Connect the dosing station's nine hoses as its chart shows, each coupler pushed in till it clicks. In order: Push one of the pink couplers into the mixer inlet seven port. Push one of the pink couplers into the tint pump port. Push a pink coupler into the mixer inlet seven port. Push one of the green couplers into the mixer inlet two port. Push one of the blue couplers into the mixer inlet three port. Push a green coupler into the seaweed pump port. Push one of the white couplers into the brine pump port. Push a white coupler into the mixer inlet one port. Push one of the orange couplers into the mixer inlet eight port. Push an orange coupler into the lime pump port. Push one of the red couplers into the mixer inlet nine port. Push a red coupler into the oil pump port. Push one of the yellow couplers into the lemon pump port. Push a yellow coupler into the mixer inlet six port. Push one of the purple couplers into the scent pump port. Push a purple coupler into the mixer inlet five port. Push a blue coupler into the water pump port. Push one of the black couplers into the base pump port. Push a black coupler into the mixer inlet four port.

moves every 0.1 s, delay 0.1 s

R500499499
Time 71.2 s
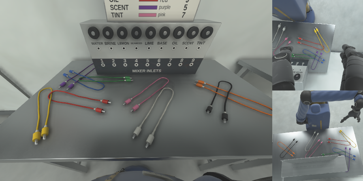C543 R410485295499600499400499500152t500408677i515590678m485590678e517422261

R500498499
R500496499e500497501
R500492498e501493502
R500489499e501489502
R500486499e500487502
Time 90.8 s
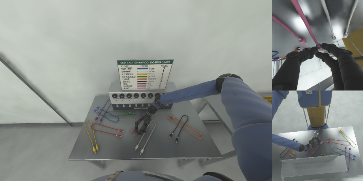C543 R502708337441560447549474417000t500490676i515520678m485503675e631582349

R500494499500504500500
R501489499500509500500
R505487500500514500500t500509496i500485495m500497499
R508487503500517500500t500508497i500486495m500498500e538501471
R511488506500518500500t500509496i500485494m500498499e538501469
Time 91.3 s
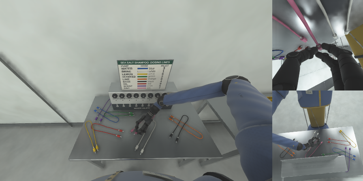C543 R504704338433560456535474410000t500490675i515520678m485502675e644582339

R512490508500519501500t500512495i500483494m500496498e537502467
R513492509500519501500t500515493i500481493m500494497e536504465
R514492509501518500500t500517492i500479492m500492496
R514493509500518500500t500516492i500480492m500493496
R514493509500519501500t500513494i500481493m500495498
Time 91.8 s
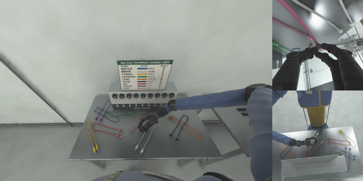C543 R510700343423561479506474404000t500490675i515520678m485501675e658583326

R515494509501519500500t500509496i500485494m500499499
R516494510501519500500t500511495i500483493m500497498
R515495510500519500500i500483494m500497499
R515496510500519500500m500496498e518501473
R515496511500518500500t500514493i500481492m500494497e515499477
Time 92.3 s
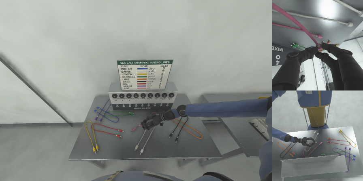C543 R518697350421561506473474407000t500490675i515520678m485502675e671585309

R516497512501518500500t500517492i500478491m500492496
R516498511501519500500t500519490i500476490m500490495
R517499511501519500500t500521489i500475489m500489494
R517498512501519500500
R516499512500519500500i500474489
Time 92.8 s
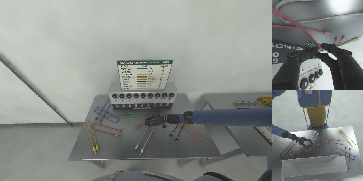C543 R528696358428561533443474422000t500491675i515520678m485500674e677586298

R516499512500518500500
R516499512501518500500e504504490
R516500512501519500500
R515500513501519500500
R515501512501519500500
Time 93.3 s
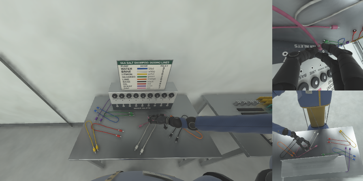C543 R538696366443561555420474446000t500491675i515520678m485500674e679589292

R515501512501519500500
R515501512500519500500
R514501513500519499500e494512505
R514502513501519499500e492514507
R513502514501519499500e490516508
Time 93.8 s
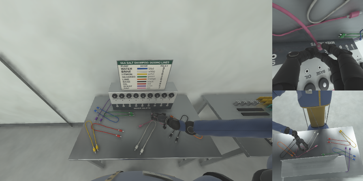C543 R548697374465561571406473477000t500491675i515520678m485500674e677595292

R512502515501519499500e489517509
R511504516501519499500e486519512
R508505520501519499500
R504506522500518499500
R500505519500514499500
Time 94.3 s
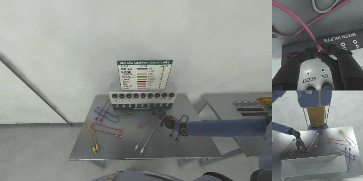C543 R557699383492561579404474510000t500491675i515520678m485500674e671605298

R498503514501509499500
R497502507501505500500
Rt500518491i500475489m500491495
Rt500513495i500480492m500495498
R498498498500500499500t500507497i500484494m500499500
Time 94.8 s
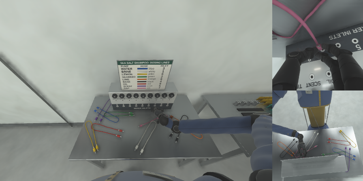C543 R558702389504561579407473524000t500491675i515520678m485500674e664611303

Rt500507497i500485494m500500501
hold
R499499499m500499499
hold
hold
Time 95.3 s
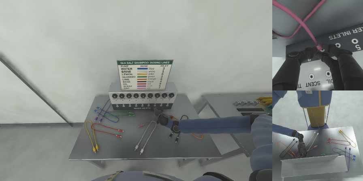C543 R557702390504561579407474525000t500489676i515520678m485501675e664611303

hold
hold
hold
hold
hold
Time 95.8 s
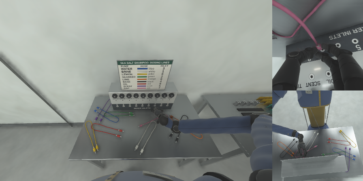C543 R557702390504561579407474525000t500489676i515520678m485501675e664611303

hold
hold
hold
hold
hold
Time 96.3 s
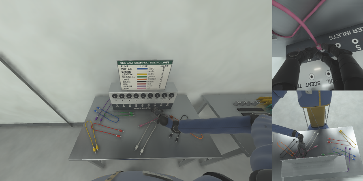C543 R557702390504561579407474524000t500489676i515520678m485501675e664611303

hold
hold
hold
hold
R498499501
R497499504500501500500
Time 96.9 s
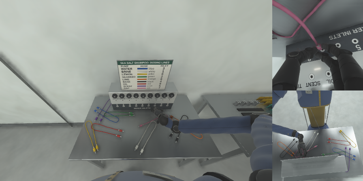C543 R557702390504561579407474524000t500489676i515520678m485501675e664611303

R496499506
R496499507501502500500
R497499506e498500504
R498498505e500499502
R498498505e501499499
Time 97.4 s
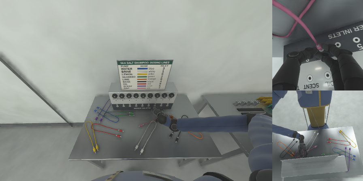C543 R556702394506560580407474526000t500489676i515520678m485501675e662612306

R498498504
R498499503
R499499502
R499498501
hold
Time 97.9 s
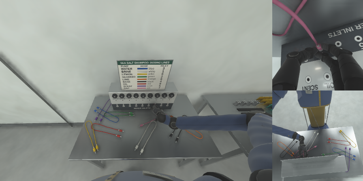C543 R556702396506560580407474526000t500489676i515520678m485501675e662612306

hold
hold
hold
hold
R499499498
